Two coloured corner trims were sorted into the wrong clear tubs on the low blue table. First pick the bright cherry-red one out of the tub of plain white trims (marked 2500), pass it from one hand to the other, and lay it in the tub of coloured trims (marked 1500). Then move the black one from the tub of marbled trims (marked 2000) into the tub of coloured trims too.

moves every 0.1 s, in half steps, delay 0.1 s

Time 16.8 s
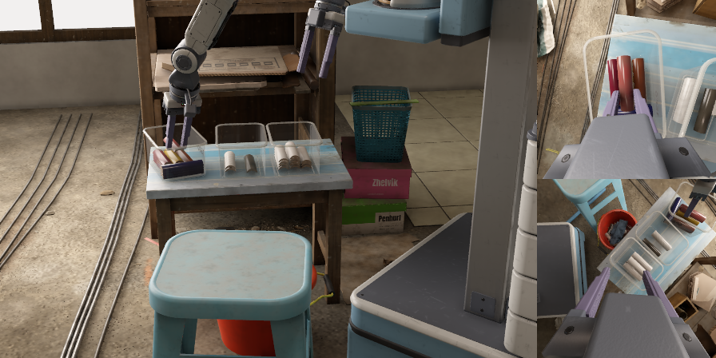C522 R523614696475594476431500573061e560484703 L442659697480594527592509538025e495542652

L500522503
hold
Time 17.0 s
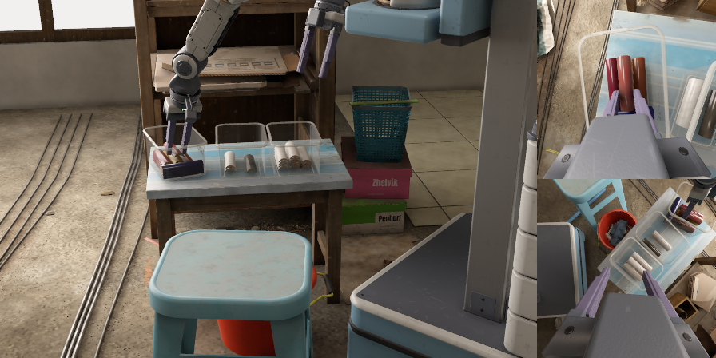C522 R523614696475594476431500573061e560484703 L442662697479594526592510538025e496546652

L500504500500500500510
L500502500500500500506
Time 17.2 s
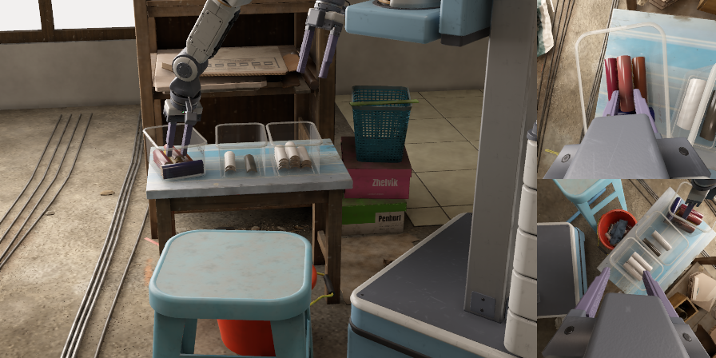C522 R523614696475594476431500573061e560484703 L442662697479594526592510538025e496548652

hold
hold
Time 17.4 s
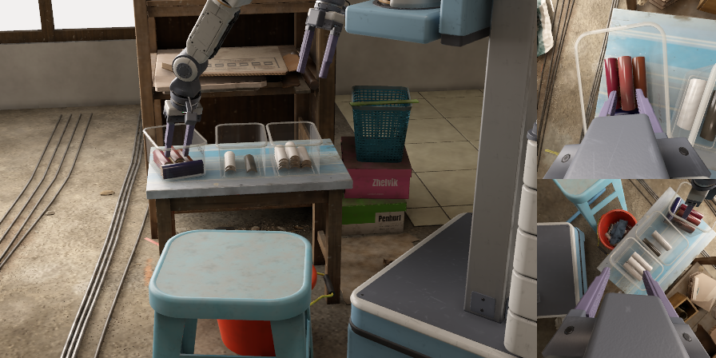C522 R523614696475594476431500573061e560484703 L442663697479594526592510538031e496548652

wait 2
L500492500
L502480499
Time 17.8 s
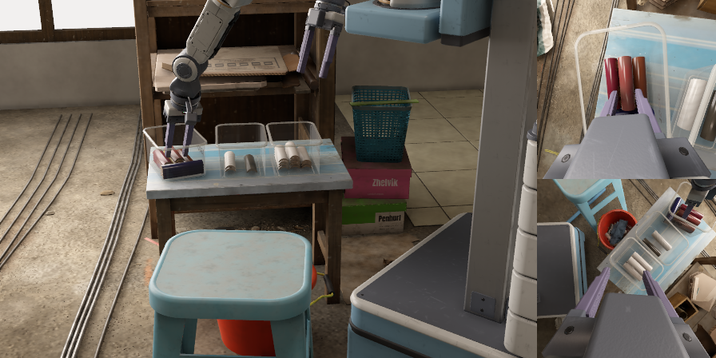C522 R523614696475594476431500573061e560484703 L442663697479594526592510538031e496548652

L502456496
L508432494500500500503
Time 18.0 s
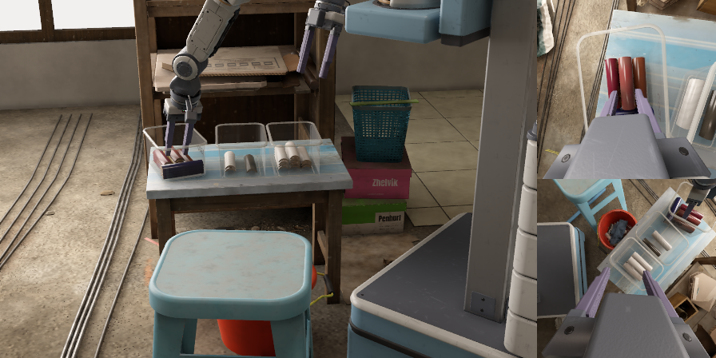C522 R523614696475594476431500573061e560484703 L442661697479594526592510538031e496547652

L521416492500502500500
L540412490502506499500
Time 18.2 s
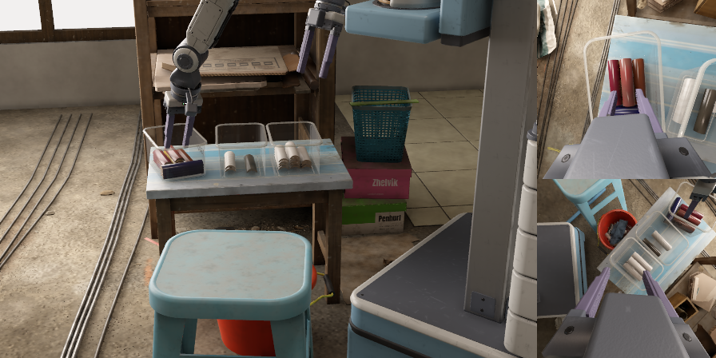C522 R523614696475594476431500573061e560484703 L442657697479594527592510538034e495541653

L568430492502512496500
L591450492501516494500
